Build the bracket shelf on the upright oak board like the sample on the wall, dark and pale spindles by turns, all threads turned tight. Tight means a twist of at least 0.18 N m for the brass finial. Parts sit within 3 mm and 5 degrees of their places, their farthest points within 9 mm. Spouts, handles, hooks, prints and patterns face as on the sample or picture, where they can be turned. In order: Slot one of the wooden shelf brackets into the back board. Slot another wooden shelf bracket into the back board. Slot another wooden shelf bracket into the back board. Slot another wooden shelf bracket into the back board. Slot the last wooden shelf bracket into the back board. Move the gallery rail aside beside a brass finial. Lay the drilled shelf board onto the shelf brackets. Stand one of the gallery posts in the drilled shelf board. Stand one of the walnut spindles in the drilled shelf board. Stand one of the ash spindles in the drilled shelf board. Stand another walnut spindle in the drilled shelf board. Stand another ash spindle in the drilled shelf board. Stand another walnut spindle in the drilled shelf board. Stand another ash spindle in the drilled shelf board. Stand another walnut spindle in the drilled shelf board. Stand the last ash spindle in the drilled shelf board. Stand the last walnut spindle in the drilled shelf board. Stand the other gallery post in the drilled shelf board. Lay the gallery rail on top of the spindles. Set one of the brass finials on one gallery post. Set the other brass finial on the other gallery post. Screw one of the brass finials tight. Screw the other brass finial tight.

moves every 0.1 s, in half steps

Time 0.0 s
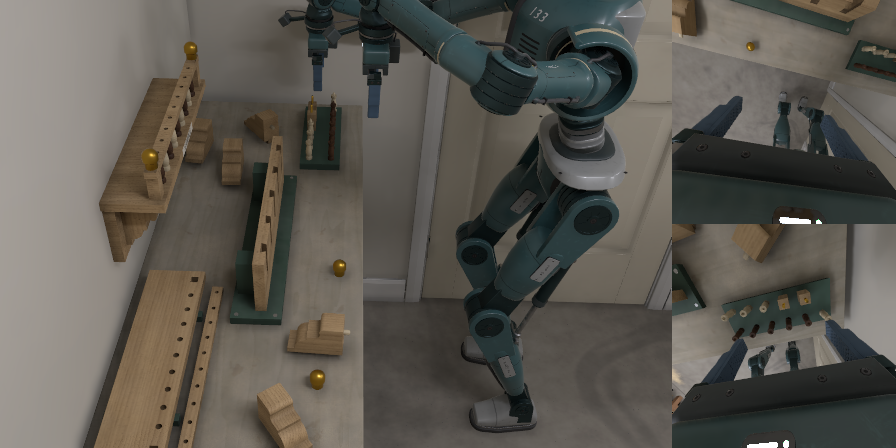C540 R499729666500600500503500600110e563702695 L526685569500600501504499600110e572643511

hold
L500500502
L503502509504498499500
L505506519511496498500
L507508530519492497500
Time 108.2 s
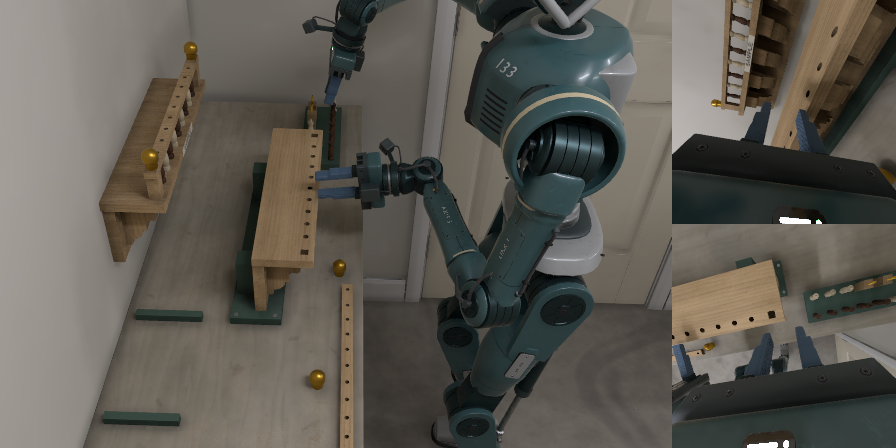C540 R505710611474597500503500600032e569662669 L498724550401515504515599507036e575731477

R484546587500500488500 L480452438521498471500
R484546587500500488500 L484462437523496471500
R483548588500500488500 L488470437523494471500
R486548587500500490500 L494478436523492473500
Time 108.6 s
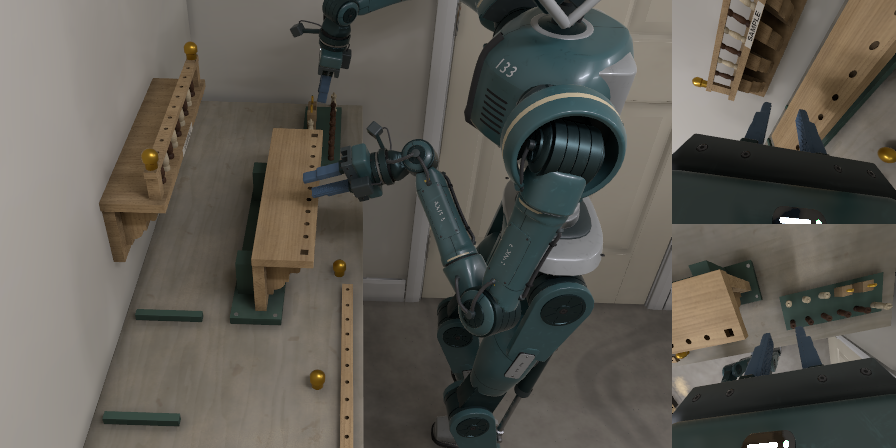C540 R501721630483599500502501600032e574663671 L495714536407535506536591523036e574731473

R486546587500500490500 L496482437522490475500
R486546587500500488500 L498488437524488476500
R484546587500500488500 L500492437525486474500
R482548584500502490500 L501496435523486473500
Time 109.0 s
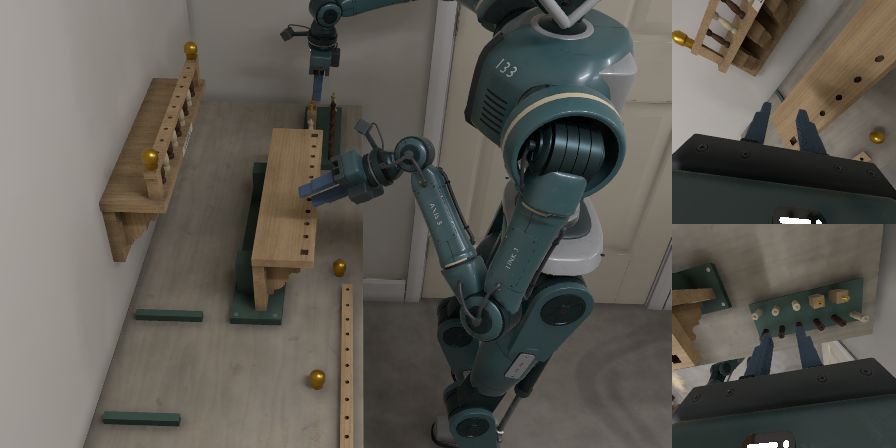C540 R498732651493600499503501600032e574666671 L494710521416553508551574544036e574731471

R485548581502502490500e473510490 L503496436522486475500
R489546567502500490500 L504500436522484475500
R490542551501500494500 L506502436520482475500
R493542527 L506504436520480477500
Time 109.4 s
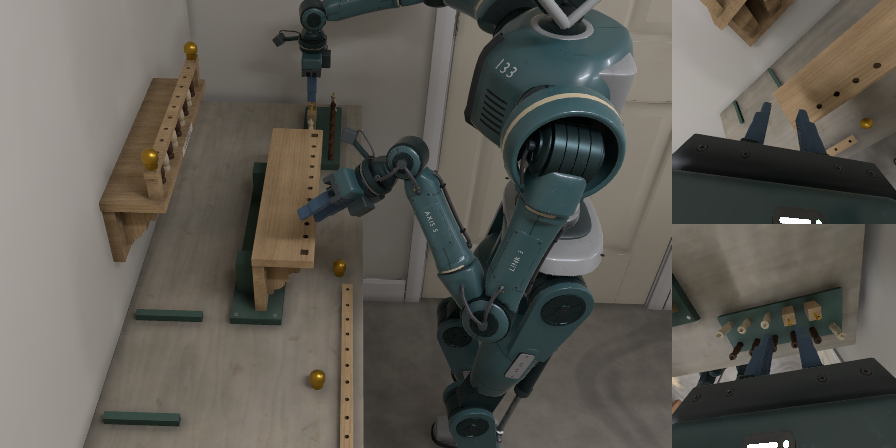C540 R495742666500600499503501600032e568668668 L495710507426567509557555561036e573730471

R498536510 L508506437520478477500
R500520500 L511508435518478477500
L511508435518478477500
L511512435518478477500
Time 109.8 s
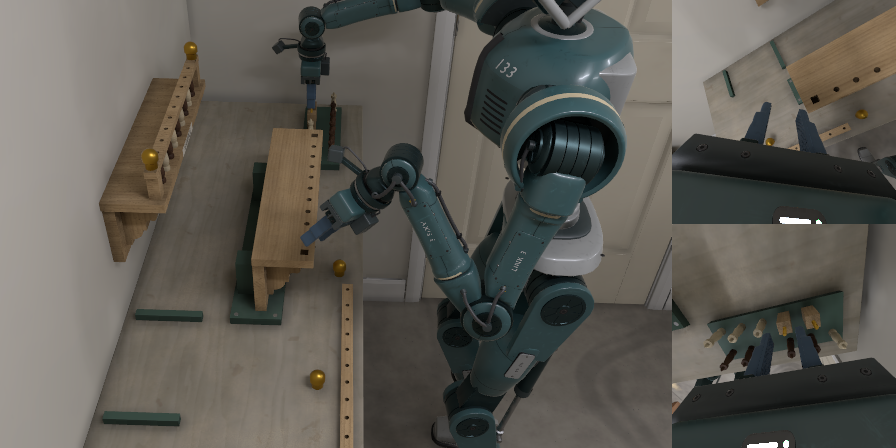C540 R494747667500600499503501600032e567670667 L498711493437577509554535576036e572730472

L510512437516476478500e490490464
R500500502500500498500 L510512437516474478500e493476408
L513514433514474478500e498466386
L515516434514474478500e508464400
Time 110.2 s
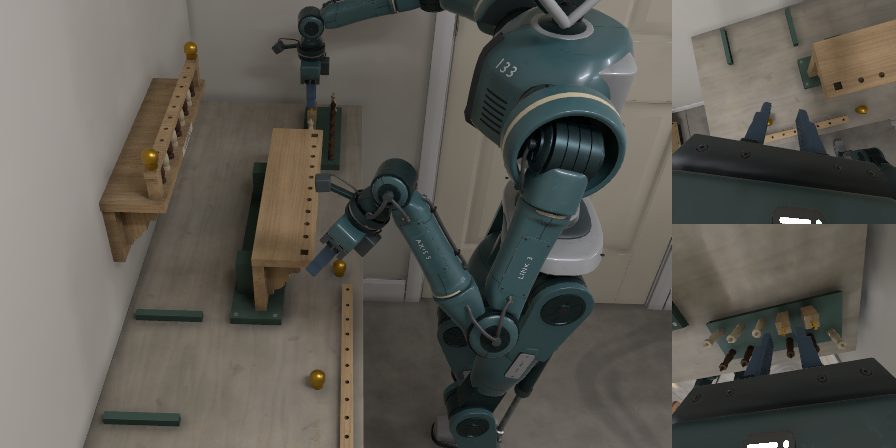C540 R494747667501600500503500600032e566670667 L500714479449586508543517588036e571726457

L514514438514474478500e511466421
L512514439513474480500e513468433
L512514441511476480500e513472445
L511510455507480485500e510478461
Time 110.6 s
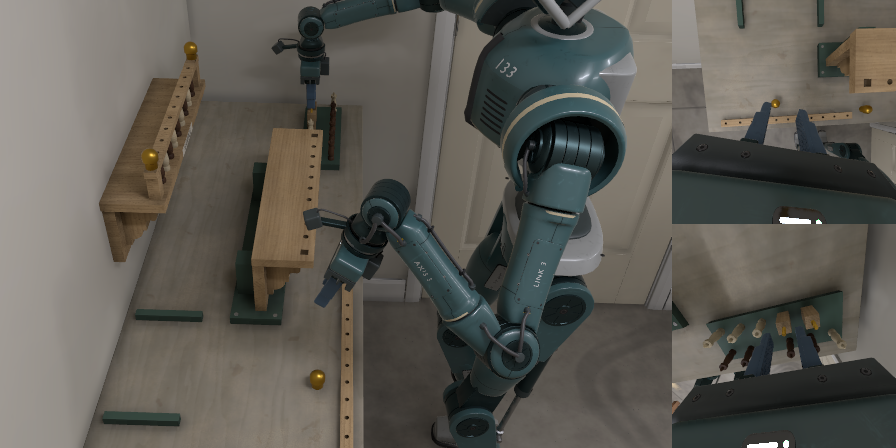C540 R494747667501600499503500600032e566670667 L503717466462592509527502596036e574719442

L507506471504486490500e508484475
R500500500 L503504484
L501500494500498498500
L500500500
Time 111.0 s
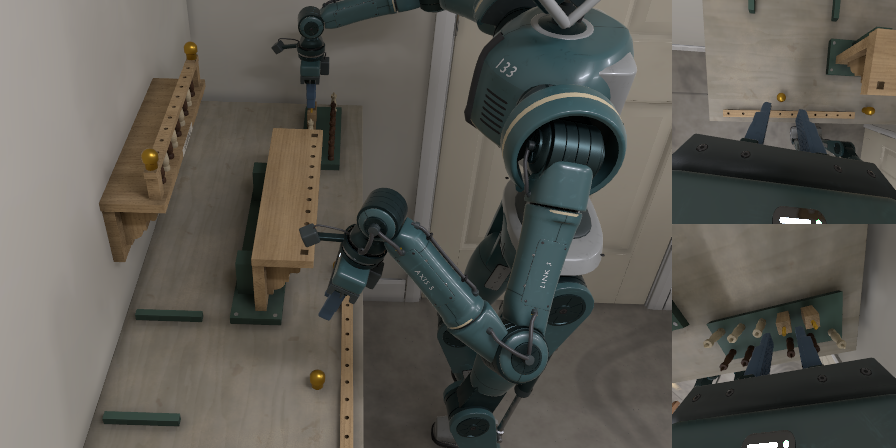C540 R494747667500600500503500600032e566670667 L504718462465594508521499598036e575717438

hold
hold
hold
R500518500
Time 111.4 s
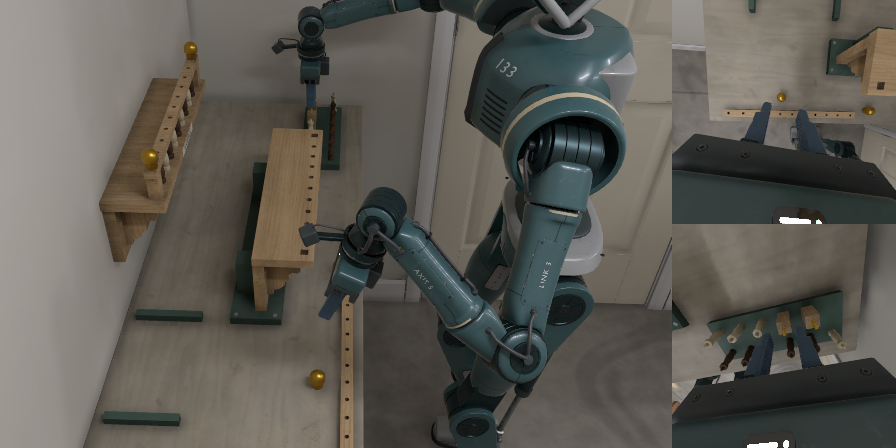C540 R494748667500600500503500600032e566670667 L504718462466594508521500598036e575717439

R500538500
R502550500
R502550500500500502500
R500544500
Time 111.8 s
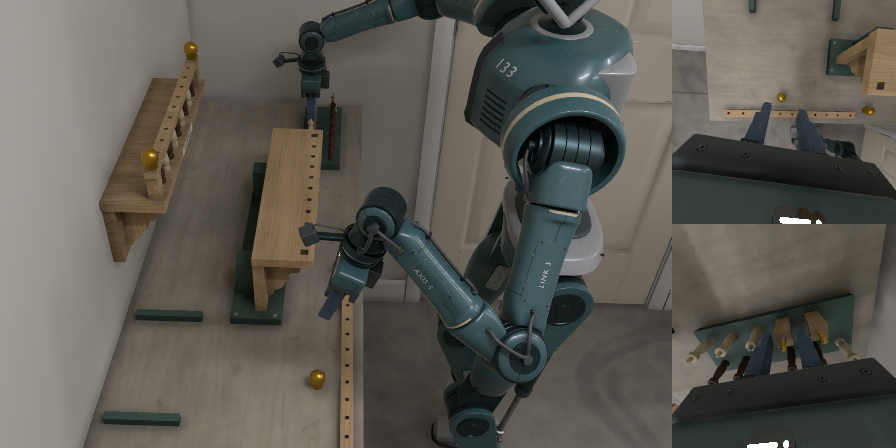C540 R495758667500600499503501600032e565674665 L504718462466594508521500598036e575717439

R500536500
R500520500
R500506500
hold
R500500500500500500468
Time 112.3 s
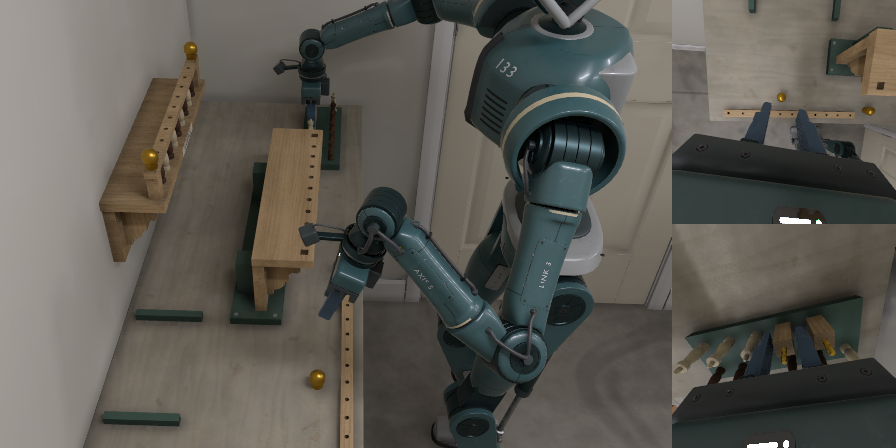C540 R495762667500600499503501600032e564676664 L504718462466594508521500598036e575717439

hold
hold
hold
hold
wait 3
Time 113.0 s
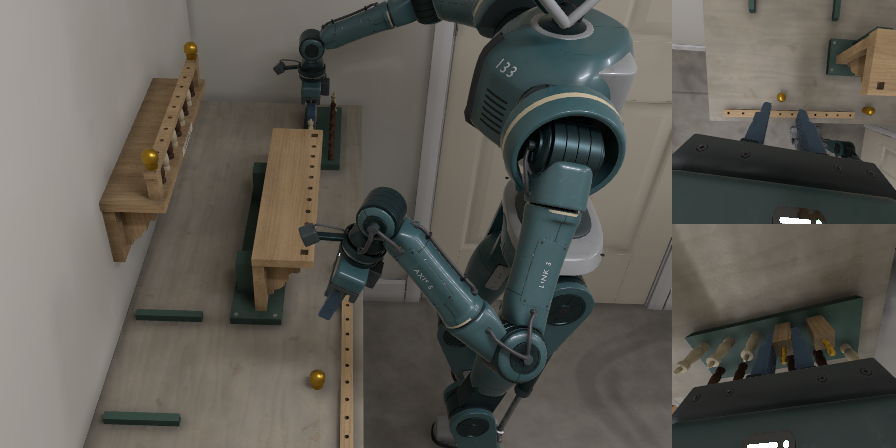C540 R495762667500600499503501600021e564676664 L504718462466594508521500598036e575717439

R500478500
R500456500
R500436498
R500424498
